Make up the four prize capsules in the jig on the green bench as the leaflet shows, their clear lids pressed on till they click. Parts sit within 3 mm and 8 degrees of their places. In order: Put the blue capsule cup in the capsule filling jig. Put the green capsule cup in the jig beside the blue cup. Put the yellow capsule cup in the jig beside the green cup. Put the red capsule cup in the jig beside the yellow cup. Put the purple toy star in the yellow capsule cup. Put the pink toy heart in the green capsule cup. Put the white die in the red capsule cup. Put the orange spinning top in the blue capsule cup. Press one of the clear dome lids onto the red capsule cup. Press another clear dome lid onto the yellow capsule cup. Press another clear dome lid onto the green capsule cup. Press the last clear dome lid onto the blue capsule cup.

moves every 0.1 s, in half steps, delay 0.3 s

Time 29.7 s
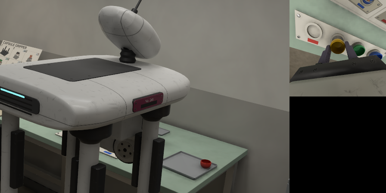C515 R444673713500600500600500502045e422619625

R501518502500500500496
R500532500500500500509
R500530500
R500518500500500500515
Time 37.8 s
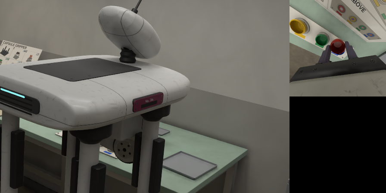C515 R475666702501600500598499522045e424613627

R386502556500498500500
R390506555
R401514552500498503500
R420526541
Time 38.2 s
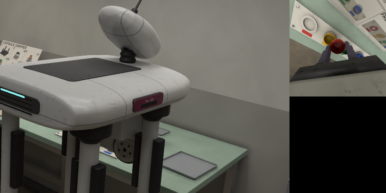C515 R449666714501600500597499524045e423615626

R444532532501498502500
R469532519
R488526510
R498516504
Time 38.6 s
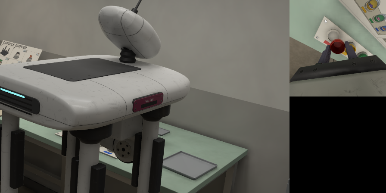C515 R428671724501600499597499525045e428620634

R501506502501500502500
hold
hold
R501516502500500500496
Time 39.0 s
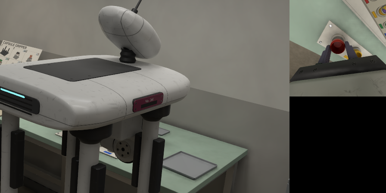C515 R426674726500600500597500525045e428621635

R501530502500500500509
R501530502
R500518500500500500515
hold
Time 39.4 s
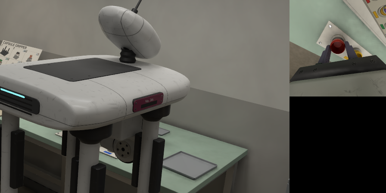C515 R426677726500600500597500526045e428622635

R500502500
hold
hold
hold
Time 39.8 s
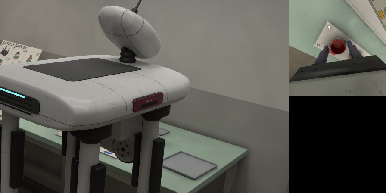C515 R426680726500600500597500525060e428624635

R500496500
R500482500e499482498
R500466500e499464498
R500454500e499452498
R500450500e500450500
R500446500e500450500
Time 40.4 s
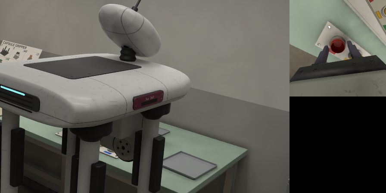C515 R426677726500600500597500525060e428623635

R500452500e500452500
R500464500e499458498
R500480500
hold
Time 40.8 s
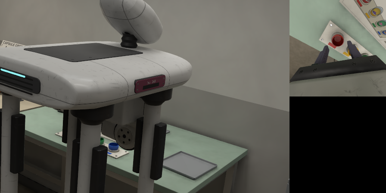C515 R426666726500600500597500525060e428612635

hold
hold
hold
R500496500
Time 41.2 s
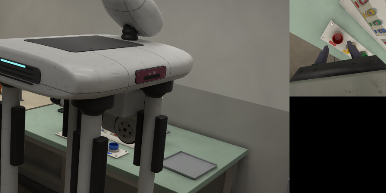C515 R426662726500600500597500525060e428606635

R503480497
R508460491
R522446477
R543444460
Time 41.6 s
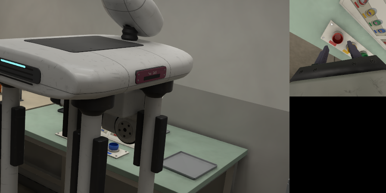C515 R426661726500600500597500525060e428606635

R563456439
R581472422
R589488413
R592496410
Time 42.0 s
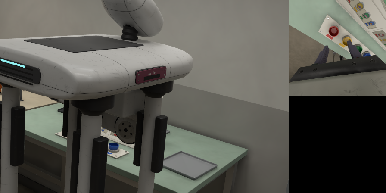C515 R435650717500600500597500525060e424599627

R592500410
R592500410
R592500410
R591500412
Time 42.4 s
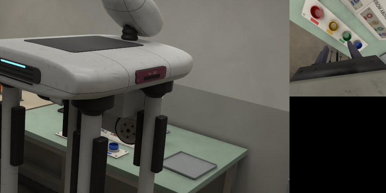C515 R455648698499600501597501525060e418596615

R586500418
R575500427
R559500442
R543500458
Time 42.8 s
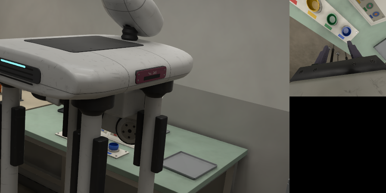C515 R474648679499600500597501525060e416594609

R524502478
R509500492
hold
R500500500502500499500
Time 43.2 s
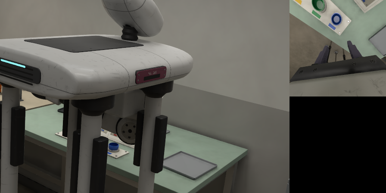C515 R483648669499600500597501526060e416593608

hold
hold
hold
B501502500
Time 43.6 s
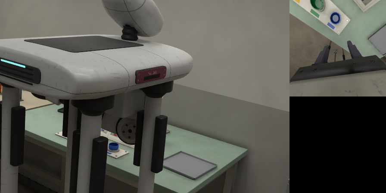C515 R483648669500600501597500525060e416593608

B502504500
B503507501
B504510502
B505513502
B507515501
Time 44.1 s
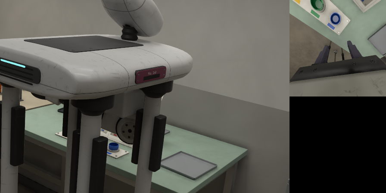C515 R483648670500600501597500525060e416593608

B508518502
B509520502
B510523503
B512525503
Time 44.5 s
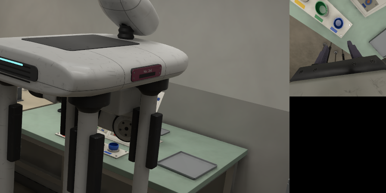C515 R479648675500600501597500526060e412593613

B513528503
B514530503
B514532504
B515534504
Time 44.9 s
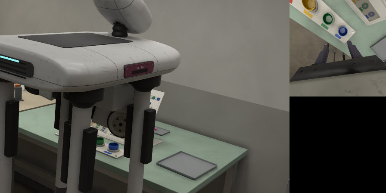C515 R472648684500600501596500527060e406593622

B516536504
B517538504
B517539505
B518540505
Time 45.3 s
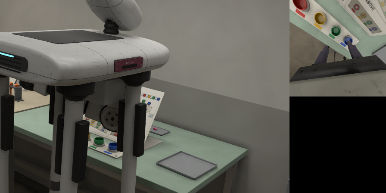C515 R463648697500600501596500528060e397593634

B519541505
B519543505
B519544505
B520545505
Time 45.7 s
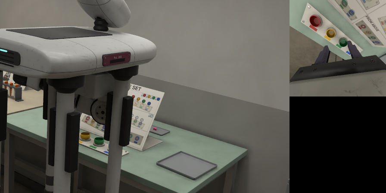C515 R451648713500600501596500529060e386593649

B520545505
B520545505
B520545505
B520546505
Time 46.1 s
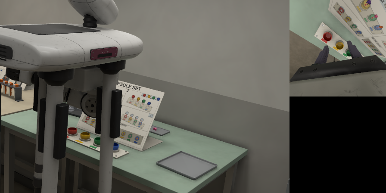C515 R437648731500600501595500531060e374593666

B520546506
B520545506
B520544505
B520544505
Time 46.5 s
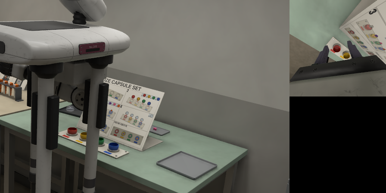C515 R421648752500600501595500532060e357593688

B520543505
B519542505
B518541504
B517539504
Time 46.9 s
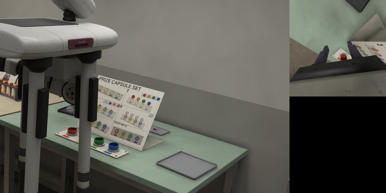C515 R409648767500600501594500534060e347593700

B517537504
B516536505
B515535504
B515533504
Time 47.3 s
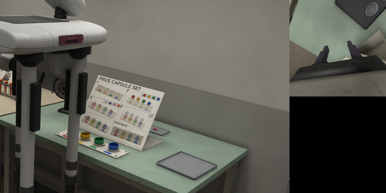C515 R395648783500600501594500535060e334593715

B514530503
B513528503
B511526503
B510523503
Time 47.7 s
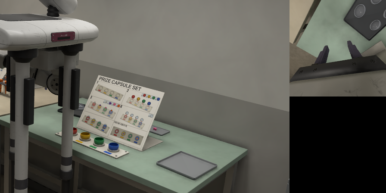C515 R383648797500600501593500536060e324593728

B509521503
B509518502
B507516502
B506513501
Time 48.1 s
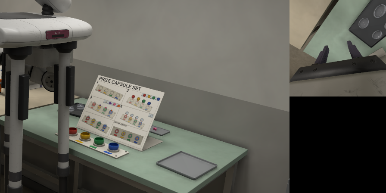C515 R374648808500600500593500537060e314593739

B504510501
B503507501
B502505501
hold
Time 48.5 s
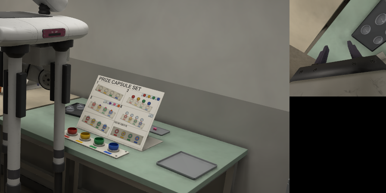C515 R369648813500600501593500538060e310593744

hold
hold
R519500507500500500486
R539502518
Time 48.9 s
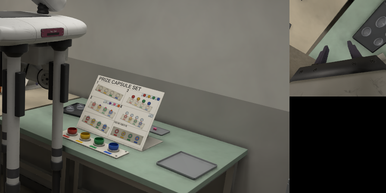C515 R367648815500600500593500538060e309593745

R561504526
R578504532500498500500
R598504534
R613506531500498500500
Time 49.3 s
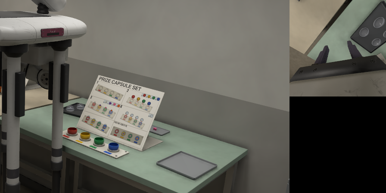C515 R371648816500600501593500538056e310592749

R620506527500498500500
R621506522500496500500
R623504514
R624506506502498499500
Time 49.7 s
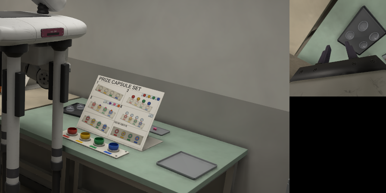C515 R395649824500600500592500539046e322588776

R623506502502496499500
R623506497
R625506489502498499500
R622506481502496499500
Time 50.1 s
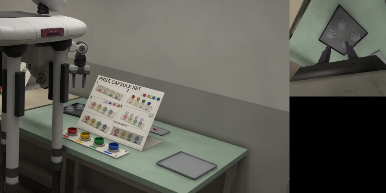C515 R419651826500600500591500541046e335586791

R621506475
R619506469499498498500e608492539
R618506463500496500500e608490530
R615506458
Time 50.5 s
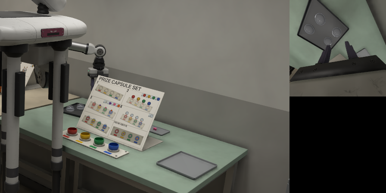C515 R449652823500600500590500544046e363585809

R611506448502498499500
R607506441501498497500
R602506433499496498500
R599506428
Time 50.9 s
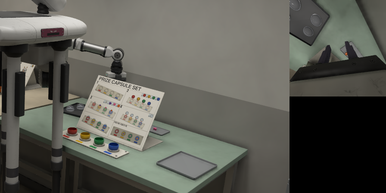C515 R471653816499600500589501546046e382584813

R589506424
R576504425502498499500
R558502434
R543502448
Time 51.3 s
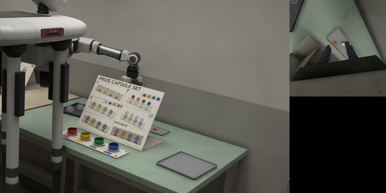C515 R496655799499600500588501548046e410585813

R523502472
R506502491
R500500500
hold
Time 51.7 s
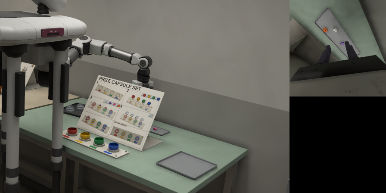C515 R507655787499600501587500549046e421585811

R502502499
R507518496500496500500
R514536489500492500500
R523556481500486500500
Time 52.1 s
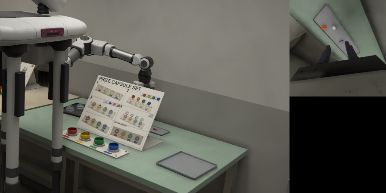C515 R508656786500600500587500549046e422585811

R528570476500480500500
R525570475499480498500
R519562481499482498500
R512546488500488500500
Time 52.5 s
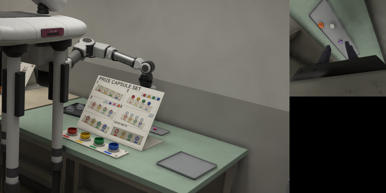C515 R512665783500600500583500556046e429591810

R506530494500494500500
R503514498
hold
hold
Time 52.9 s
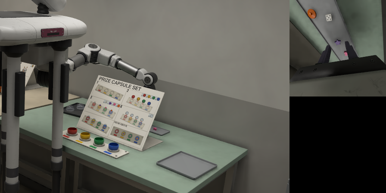C515 R516677779499600500576500565046e433596809

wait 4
R497516502500502500491
R493530504
R495526503
R498512501
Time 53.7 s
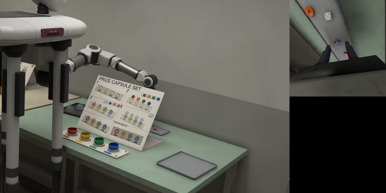C515 R516678779500600500576500565046e433597809

R500504500
hold
R500500500500500500484
hold
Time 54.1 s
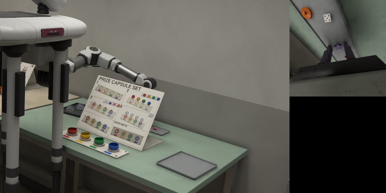C515 R515683780500600500576500565037e433599810

hold
hold
hold
hold
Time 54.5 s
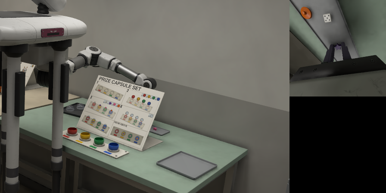C515 R515683780500600500576500565023e433599810

R500482500
R500460500
R500436500
R500420500
R499402498
R498390497
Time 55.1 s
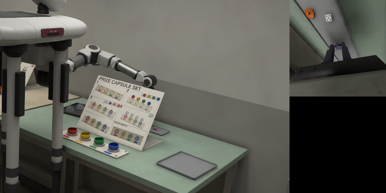C515 R515677780500600500576500565023e432597810

R497384495e487466494
R497384495e493490500
R494386494e496490498
R493386493e496472490
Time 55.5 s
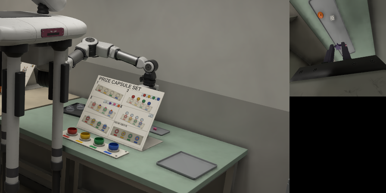C515 R515655779500600500576500565023e429587808

R491384489
R488386484
R478392476
R469402465e493468485
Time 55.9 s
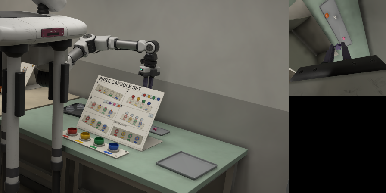C515 R513626777500600500576500565023e427579806

R455436450e490492499
R449474440e483498506
R453496447
R463500459
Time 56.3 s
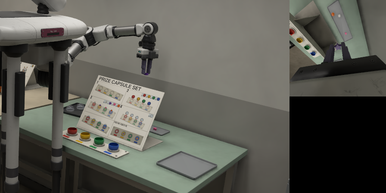C515 R508607771500600500576500565023e426572803

R481502477
hold
R500502500
hold
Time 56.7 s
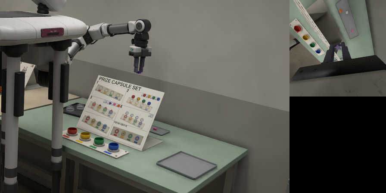C515 R498605761500600500576500564023e422571804

B499501500
B492504500
B480510500
B466517501
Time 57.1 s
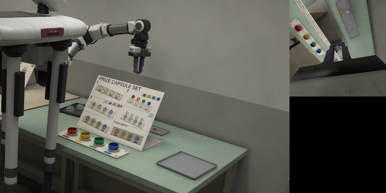C515 R498605761500600500576500565023e422571804

B456522501
B451524501
B453523501
B461519501
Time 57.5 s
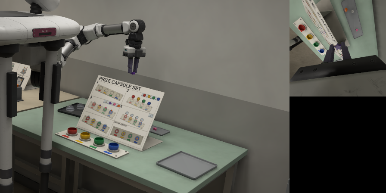C515 R489606754500600500576500565023e415571799

B472514501
B486507500
hold
hold
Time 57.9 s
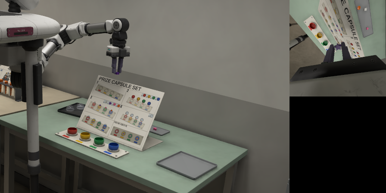C515 R471605742500600500576500565023e396571786

hold
hold
hold
hold
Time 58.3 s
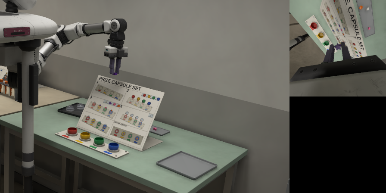C515 R470606741500600500576500565023e393571784

R494518494
R485534483
R477552477
R471568468500502500500
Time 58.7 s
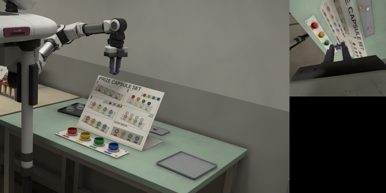C515 R470606741500600500576500565023e393571784

R464586461500504500500
R460596457
R457600456500502500500
R456600454500504500500
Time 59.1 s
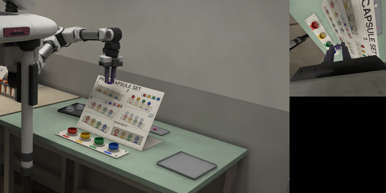C515 R464619735500600500577500564023e391575786

R458600453498504501500
R458600453498504501500
R460596457499504498500
R464590463
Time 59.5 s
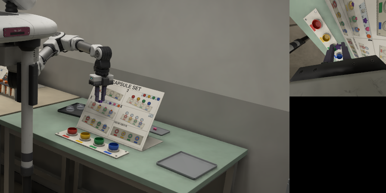C515 R453644724500600501579500562023e391583790

R472578470500502500500
R480564479
R488544488
R494528494
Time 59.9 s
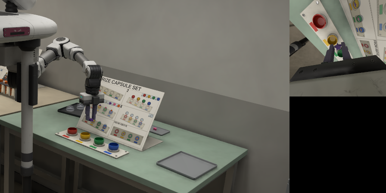C515 R445664716500600500580500560023e397589790

R498514497
hold
hold
hold
